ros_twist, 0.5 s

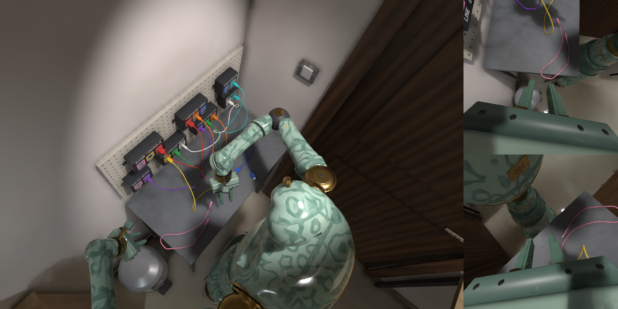R 299 -83 985, -41 28 -87, 56 83 0, 29. L 468 246 992, -9 -49 -86, -98 18 0, 26. Base. Camera 170 260 2103, 19 -42 -89, -80 -58 11

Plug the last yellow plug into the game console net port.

right_twist: {linear: {x: -0.036, y: -0.119, z: -0.074}, angular: {x: 0.01, y: 0.00, z: 1.31}}
right_gripper: {position: 0.029}
left_twist: {linear: {x: 0.000, y: 0.000, z: 0.000}, angular: {x: 0.00, y: 0.00, z: 0.00}}
left_gripper: {position: 0.026}
cmd_vel: {linear: {x: 0.000, y: 0.000}, angular: {z: 0.000}}
